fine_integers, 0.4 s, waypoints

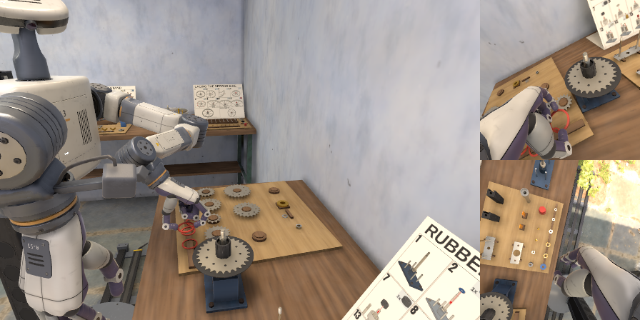R 451 -429 240, 15 68 -72, -12 -71 -69, 30, tips 23 57 117, 21 102 126, 4 103 125, -12 104 121, -28 102 103. L 455 -120 104, 5 -20 -98, -95 -31 1, 23, tips 16 -21 106, 17 -73 107, 6 -44 66, -10 -41 59, -22 -41 54. Base. Camera 640 -706 526, -8 93 -36, 100 9 0
45089,-42884,24007,-23723,2164,-1158,3043,2314,5692,11657,2102,10151,12561,440,10317,12514,-1199,10397,12141,-2812,10232,10325,45482,-11983,10369,24287,-17575,2474,2261,1608,-2087,10622,1653,-7322,10709,621,-4374,6637,-962,-4107,5934,-2158,-4086,5366,0,0,0

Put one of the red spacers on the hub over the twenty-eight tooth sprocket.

45083,-42935,23990,-23725,2168,-1156,3030,2310,5685,11659,2108,10260,12504,442,10299,12516,-1203,10414,12137,-2814,10235,10323,49014,-14903,18078,21552,-20440,1998,764,1642,-2313,10603,1633,-7111,10677,619,-4376,6627,-968,-4115,5923,-2098,-4013,5438,-3,7,0
